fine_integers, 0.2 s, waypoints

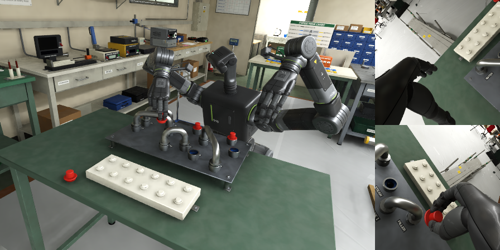R 592 11 1040, 0 0 -100, 75 66 0, 15, tips 14 29 124, 24 57 125, 7 61 126, -10 43 56, -22 42 51. L 473 356 1135, 0 0 -100, -100 0 0, 96, tips 15 12 123, 21 -106 124, 4 -106 125, -13 -107 122, -28 -104 102. Base. Camera 1194 625 1411, -70 -57 -43, -66 75 8
59237,1098,104030,12872,28641,-27,1464,1425,2932,12404,2356,5679,12454,721,6114,12588,-1050,4333,5556,-2210,4226,5080,47254,35623,113470,22196,-22199,23,9600,1506,1200,12308,2109,-10566,12424,398,-10620,12530,-1254,-10690,12154,-2813,-10438,10222,0,0,0

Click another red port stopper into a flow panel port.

57476,8042,104042,12432,28839,44,0,1557,5019,11758,2185,4915,12163,584,4746,11980,-1023,4301,5559,-2169,4222,5082,47291,35623,113417,22199,-22199,-3,9600,1506,1200,12308,2109,-10565,12424,398,-10620,12530,-1254,-10690,12154,-2813,-10437,10222,-3,1,3
